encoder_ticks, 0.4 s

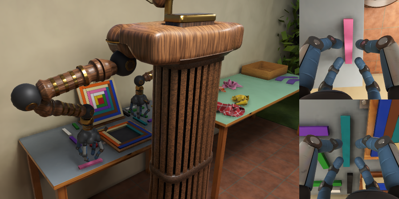R joints 54 77 -121 116 63 -70 29, 528 -221 863, 0 0 -100, 74 67 0, 48, tips 0 -34 179, 33 0 178, -1 34 179, -34 0 179. L joints 88 84 -145 142 38 -65 108, 274 354 863, 0 0 -100, -78 -63 0, 47, tips 0 34 179, 34 0 179, 0 -33 179, -34 0 179. Torso joints 454. Base. Camera -905 949 1715, 70 -62 -36, -66 -75 1
2658,2923,673,3366,2765,1256,2373,48,0,-34,179,33,0,178,-1,34,179,-34,0,179,3051,3003,394,3661,2485,1312,3278,47,0,34,179,34,0,179,0,-33,179,-34,0,179,454,0,0,2048

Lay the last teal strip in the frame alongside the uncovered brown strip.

2667,2926,674,3356,2770,1262,2355,48,0,-34,179,33,-1,178,0,34,179,-33,0,179,3050,3003,394,3661,2485,1311,3279,47,0,34,179,34,0,179,0,-33,179,-34,0,179,454,0,0,2048
